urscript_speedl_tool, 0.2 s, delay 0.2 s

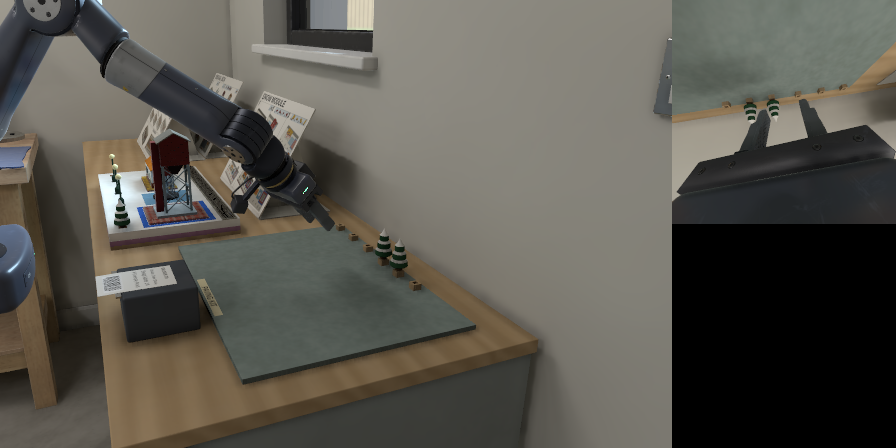R -28 334 982, 51 75 42, -63 -1 78, 45. Base. Camera 452, 0 33 94, 100 -1 0

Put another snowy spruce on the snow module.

speedl(in_tool([-0.076, -0.130, 0.148, 0.30, 0.05, 0.34]), a=5)
rq_move(152)
set_base([0.000, 0.000, 0.00])
